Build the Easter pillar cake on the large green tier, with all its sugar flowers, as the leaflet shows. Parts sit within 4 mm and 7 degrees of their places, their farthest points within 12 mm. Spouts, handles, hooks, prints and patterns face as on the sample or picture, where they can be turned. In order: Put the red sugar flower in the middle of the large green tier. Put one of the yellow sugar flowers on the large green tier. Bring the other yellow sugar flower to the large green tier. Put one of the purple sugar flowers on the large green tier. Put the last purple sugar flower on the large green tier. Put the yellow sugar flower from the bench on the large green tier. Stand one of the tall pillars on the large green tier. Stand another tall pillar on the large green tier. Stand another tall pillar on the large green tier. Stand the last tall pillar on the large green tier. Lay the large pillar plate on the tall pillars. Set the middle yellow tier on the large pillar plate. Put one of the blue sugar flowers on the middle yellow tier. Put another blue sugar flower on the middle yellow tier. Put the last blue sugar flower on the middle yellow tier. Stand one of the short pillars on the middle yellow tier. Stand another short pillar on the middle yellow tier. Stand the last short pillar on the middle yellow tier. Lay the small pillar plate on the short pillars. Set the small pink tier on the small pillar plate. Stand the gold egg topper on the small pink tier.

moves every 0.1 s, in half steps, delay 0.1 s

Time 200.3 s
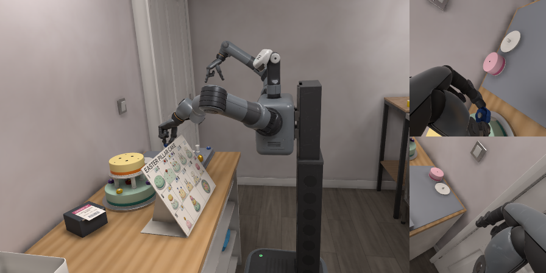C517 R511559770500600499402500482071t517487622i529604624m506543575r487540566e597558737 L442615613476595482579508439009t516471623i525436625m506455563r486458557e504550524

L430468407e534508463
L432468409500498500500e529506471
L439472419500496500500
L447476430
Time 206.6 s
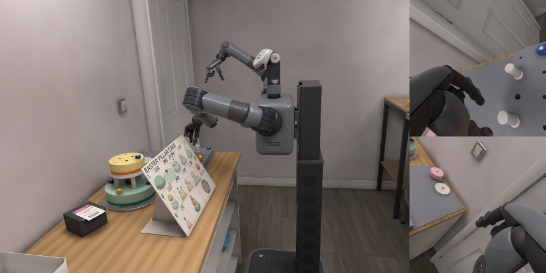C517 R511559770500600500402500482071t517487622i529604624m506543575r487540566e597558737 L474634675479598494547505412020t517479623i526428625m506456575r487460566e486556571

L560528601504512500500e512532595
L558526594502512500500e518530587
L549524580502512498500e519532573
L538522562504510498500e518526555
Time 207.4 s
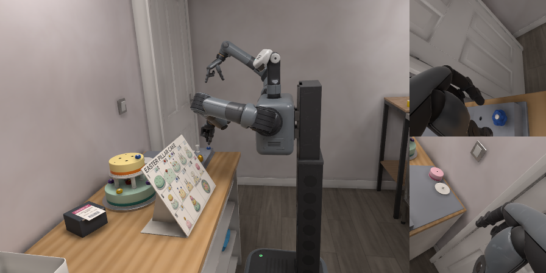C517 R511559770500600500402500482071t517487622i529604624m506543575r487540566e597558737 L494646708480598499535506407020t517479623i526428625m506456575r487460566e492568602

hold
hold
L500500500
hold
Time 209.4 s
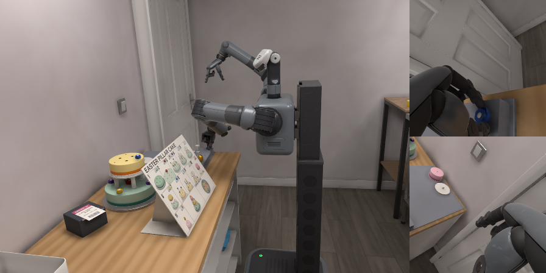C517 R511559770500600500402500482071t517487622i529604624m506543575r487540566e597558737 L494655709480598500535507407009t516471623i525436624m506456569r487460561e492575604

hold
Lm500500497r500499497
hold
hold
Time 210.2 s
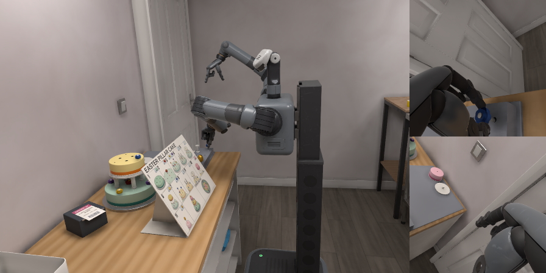C517 R511559770500600499402500482071t517487622i529604624m506543575r487540566e597558737 L494649708480598500535507407009t516471623i525436625m506455564r487458557e492571603

L458430452
L435442427498498500500e477454419
L424454413e480458409
L420464407e484466403
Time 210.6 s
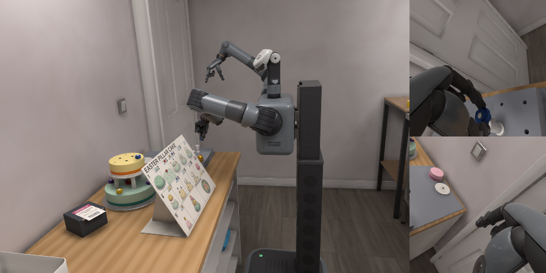C517 R511559770500600499402500482071t517487622i529604624m506543575r487540566e597558737 L483635697479598499536507407009t516471623i525436625m506455564r487458557e488561591

L420468407500498498500e490474404
L420468409e498476408
L420468407498498500500e506476412
L420466407e511480416
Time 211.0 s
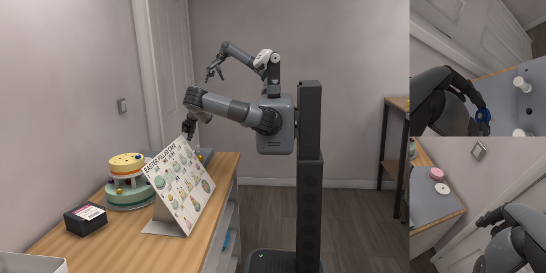C517 R511559770500600499402500482071t517487622i529604624m506543575r487540566e597558737 L465627676480598500537507407009t516471623i525436625m506455564r487458557e486555570

L420468409498498500500e517480423
L420468409e521482431
L420466409500496500500e521486435
L420466407e520492441
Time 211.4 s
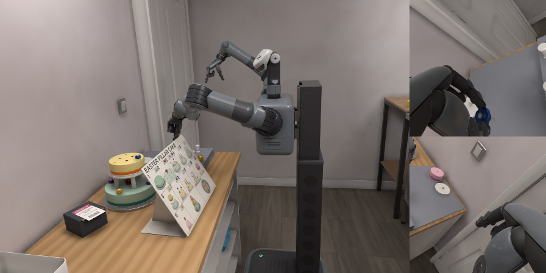C517 R511559770500600500402500482071t517487622i529604624m506543575r487540566e597558737 L448620656480598499538507408009t516471623i525436625m506455564r487458557e489551552

L420468407498498500500e520496449
L420468409498498500500e518502455
L420466409e514508461
L420468409498498500500e509512466
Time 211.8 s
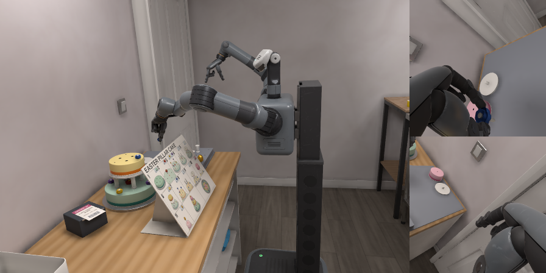C517 R511559770500600500402500482071t517487622i529604624m506543575r487540566e597558737 L430613636480598499540507409009t516471623i525436625m506455564r487458557e494550540

L422468409e505514474
L422468409e503516480
L424468411500498500500e498514490
L427470415
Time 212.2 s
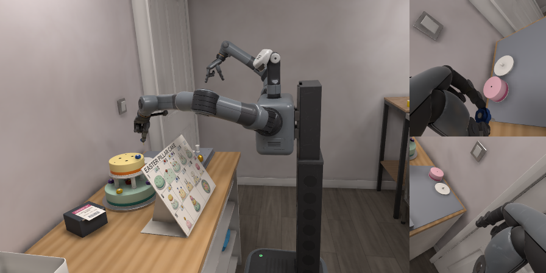C517 R511559770500600500402500482071t517487622i529604624m506543575r487540566e597558737 L413606616480598498541507409009t516471623i525436625m506455564r487458557e495553534

L441480432498498500500
L454490448
L462500458
L470508463
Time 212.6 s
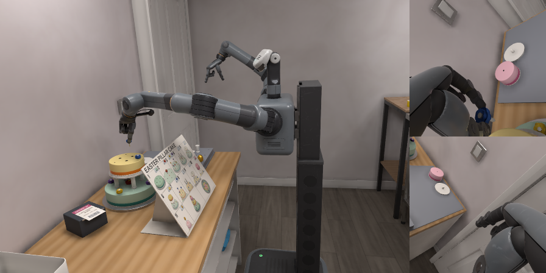C517 R511559770500600500402500482071t517487622i529604624m506543575r487540566e597558737 L400602602480598498542506409009t516471623i525436625m506455564r487458557e494557534

L479520475
L487528485
L494520494
hold
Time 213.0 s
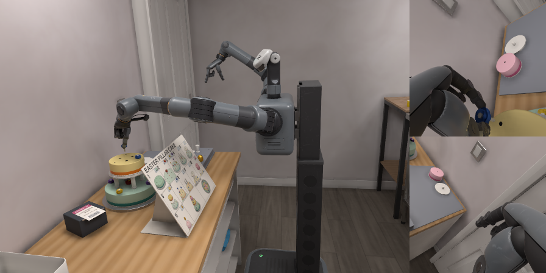C517 R511559770500600500402500482071t517487622i529604624m506543575r487540566e597558737 L396607597480598498542506409009t516471623i525436625m506455564r487458557e492560534

hold
hold
hold
L500506498
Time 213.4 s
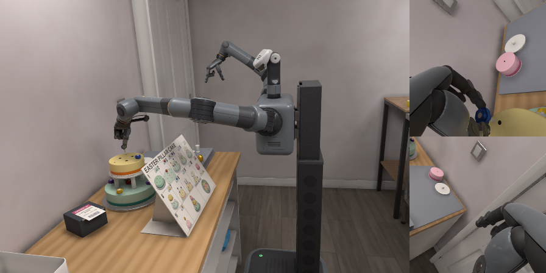C517 R511559770500600500402500482071t517487622i529604624m506543575r487540566e597558737 L396607597480598497542506409009t516471623i525436625m506455564r487458557e492560534

L502512498498500498500t505485496r500499500
L504514498
L502512500e500496502
hold
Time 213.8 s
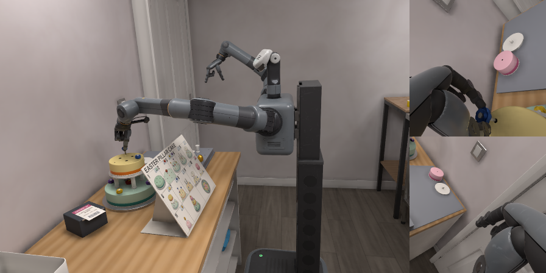C517 R511559770500600500402500482071t517487622i529604624m506543575r487540566e597558737 L397609596481598497542505409009t518472623i525436625m506455564r486457557e492561534

hold
hold
L500506500500508500500t502485496
L500514500502516500500
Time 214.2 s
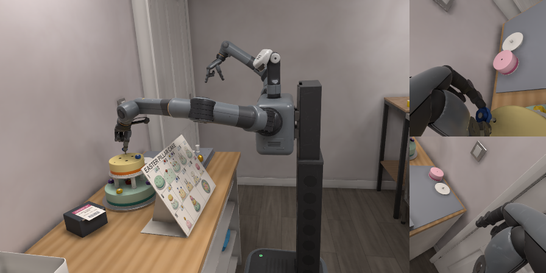C517 R511559770500600500402500482071t517487622i529604624m506543575r487540566e597558737 L397610596481598497541505409010t518472623i525436625m506455564r486457557e492560534

L500518500502520500500
L500520500500518498500
L498520500500512498500
L498520500
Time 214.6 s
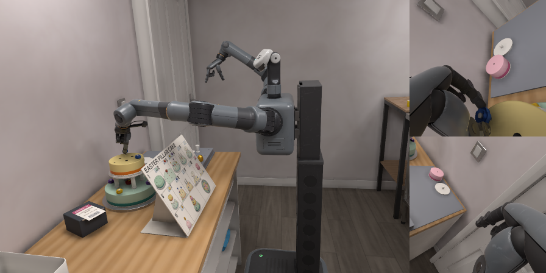C517 R511559770500600500402500482071t517487622i529604624m506543575r487540566e597558737 L397613596481598500529506405009t517472623i525436624m506455564r486457557e490564535

L500514500
hold
hold
L498506500
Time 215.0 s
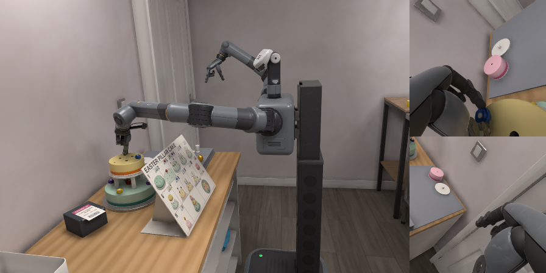C517 R511559770500600500402500482071t517487622i529604624m506543575r487540566e597558737 L397614596481598500528506404009t517472623i525436624m506455564r486457557e490565535

Lt502489497i499510497
L498504500t501496499i500503499
L498500500t500501500i500499500
Lt500501500i500499500
L500498500t500502500i500498500
L502480500t500502500i500498500
L506464502t500506500i500494500m500500502r500501502
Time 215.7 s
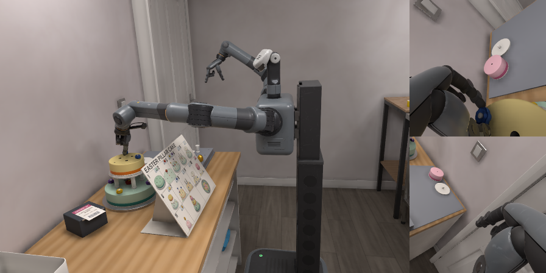C517 R511559770500600500402500482071t517487622i529604624m506543575r487540566e597558737 L396614597481598500528506404013t516474623i525434625m506455564r486457557e490565536

L518466507500498500500m500501505r500501505
L529480513500494500500m500502507r500503507
L531492515500482500500m500501508r500502507e523470477
L529502513498468502500
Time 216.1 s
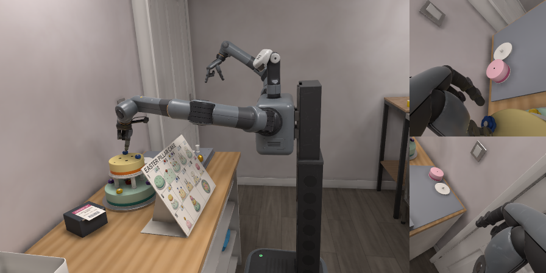C517 R511559770500600500402500482071t517487622i529604624m506543575r487540566e597558737 L400608598481598500530506405020t516479623i526429625m506456568r487459561e492562533

L541508520498458502500m500500504r500500503
L561516531500452500500m500500502
L573518535500450500500
L577520537500448502500r500500501
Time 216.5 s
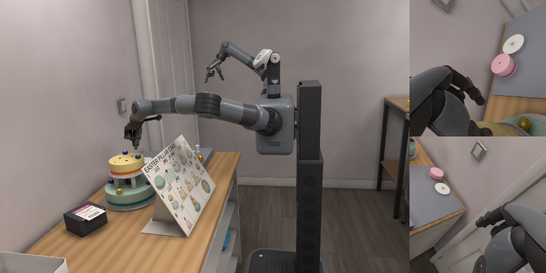C517 R511559770500600500402500482071t517487622i529604624m506543575r487540566e597558737 L409610602482598493556505417020t516480623i526428625m506457574r487460566e499554528

L574520539502448502500
L572520539502448502500
L571518537500448500500e491484526
L573518537500448500500e486480539
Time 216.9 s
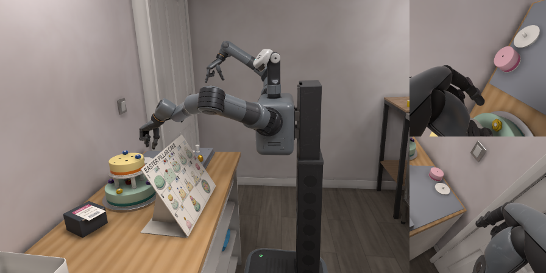C517 R511559770500600500402500482071t517487622i529604624m506543575r487540566e597558737 L426615610485598487583505445021t516480623i526428625m506457574r487460567e501550527

L575520537502448502500e480484549
L574520539502448502500e478482557
L573518537500448500500
L573518535500448500500
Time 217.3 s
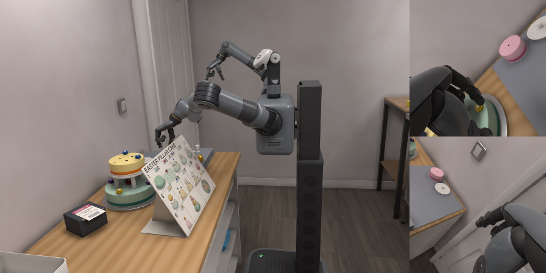C517 R511559770500600500402500482071t517487622i529604624m506543575r487540566e597558737 L443619618490598483598507481021t516480623i526428625m506457574r487460567e497546537

L569520535500450500500
L565520533500450500500
L555520528500448500500e489494584
L545518524500448500500e493498578
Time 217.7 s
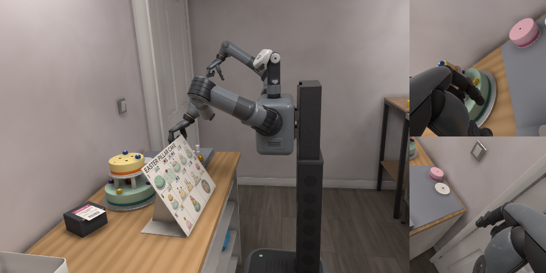C517 R511559770500600500402500482071t517487622i529604624m506543575r487540566e597558737 L458623625497598480598507519021t516480623i526428625m506457574r487460567e492544554

L535516517500450500500e493506566
L531520515500456498500e492512554
L537530518500472498500e494514548
L543544520500488500500
